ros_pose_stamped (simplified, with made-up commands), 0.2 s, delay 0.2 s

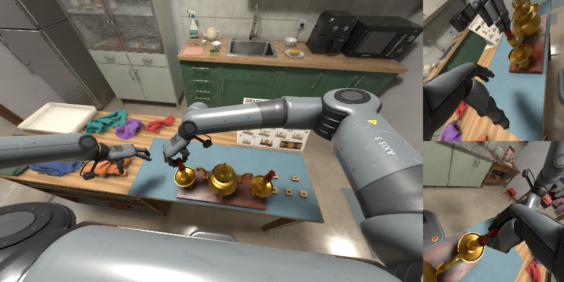R 384 168 266, -1 -2 -100, -49 87 -1, 14, tips 17 30 124, 25 61 124, 6 60 124, -14 43 56. L 377 372 214, 1 0 -100, -70 72 0, 96, tips 16 13 122, 29 -106 123, 6 -106 125, -13 -40 66. Base. Camera 124 9 767, 60 7 -80, 11 -99 0
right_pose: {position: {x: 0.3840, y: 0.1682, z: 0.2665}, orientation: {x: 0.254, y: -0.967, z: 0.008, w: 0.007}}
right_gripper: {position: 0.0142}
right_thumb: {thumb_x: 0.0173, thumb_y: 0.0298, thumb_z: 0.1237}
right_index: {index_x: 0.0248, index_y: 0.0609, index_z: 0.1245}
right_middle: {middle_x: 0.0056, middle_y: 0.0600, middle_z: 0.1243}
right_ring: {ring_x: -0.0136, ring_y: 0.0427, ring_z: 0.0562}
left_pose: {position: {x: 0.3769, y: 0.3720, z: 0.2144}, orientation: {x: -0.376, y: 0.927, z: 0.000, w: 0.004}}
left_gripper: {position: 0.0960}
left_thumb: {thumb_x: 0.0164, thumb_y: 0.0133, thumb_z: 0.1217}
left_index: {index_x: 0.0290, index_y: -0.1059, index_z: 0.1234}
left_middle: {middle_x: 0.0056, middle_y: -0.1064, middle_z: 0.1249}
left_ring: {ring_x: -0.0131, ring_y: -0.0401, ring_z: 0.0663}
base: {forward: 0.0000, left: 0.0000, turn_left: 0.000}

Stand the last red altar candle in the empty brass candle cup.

right_pose: {position: {x: 0.3842, y: 0.1685, z: 0.2567}, orientation: {x: 0.254, y: -0.967, z: 0.007, w: 0.006}}
right_gripper: {position: 0.0000}
right_thumb: {thumb_x: 0.0188, thumb_y: 0.0405, thumb_z: 0.1212}
right_index: {index_x: 0.0248, index_y: 0.0550, index_z: 0.1226}
right_middle: {middle_x: 0.0056, middle_y: 0.0561, middle_z: 0.1224}
right_ring: {ring_x: -0.0134, ring_y: 0.0424, ring_z: 0.0565}
left_pose: {position: {x: 0.3768, y: 0.3719, z: 0.2144}, orientation: {x: -0.376, y: 0.927, z: 0.000, w: 0.004}}
left_thumb: {thumb_x: 0.0166, thumb_y: 0.0133, thumb_z: 0.1213}
left_index: {index_x: 0.0295, index_y: -0.1060, index_z: 0.1233}
left_middle: {middle_x: 0.0056, middle_y: -0.1066, middle_z: 0.1249}
left_ring: {ring_x: -0.0133, ring_y: -0.0401, ring_z: 0.0660}
